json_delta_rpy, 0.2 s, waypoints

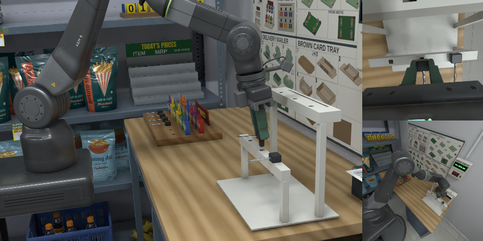R 584 -287 182, 17 0 -98, -1 -100 0, 23. Base. Camera 200 -1248 504, 19 95 -27, 98 -21 -6

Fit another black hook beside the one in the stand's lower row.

{"arm": {"position": {"x": -0.1, "y": 2.0, "z": 0.1}, "rotation": {"roll": -0.1, "pitch": 0.0, "yaw": 0.0}, "grip": 0.00}}
